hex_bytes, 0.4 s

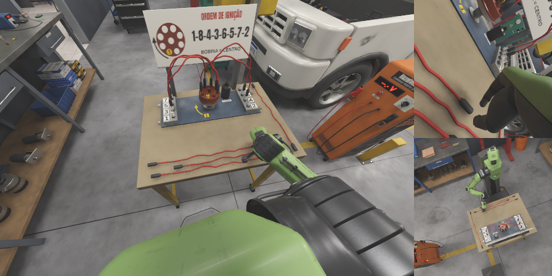R 241 540 330, 45 88 11, -18 -3 98, 9, tips 15 29 125, 15 64 126, 7 44 74, -10 40 66. Base. Head -18 56. Camera 599, 0 83 56, 100 0 0

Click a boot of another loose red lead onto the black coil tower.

802805802800800800E638008008008008008008008008008008008008B280182D800800
